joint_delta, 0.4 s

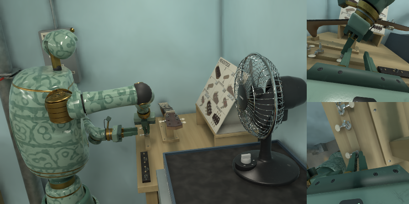R joints 102 6 -117 90 -107 52 3, 478 69 52, 12 32 -94, 94 -35 0, 8. L joints 21 30 -77 119 -51 -75 -71, 409 40 80, 97 -25 2, -25 -97 0, 36. Torso joints 294. Base. Camera 123 -1350 735, 26 91 -33, 95 -30 -9

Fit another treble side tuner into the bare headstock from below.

R519505510512512514493493
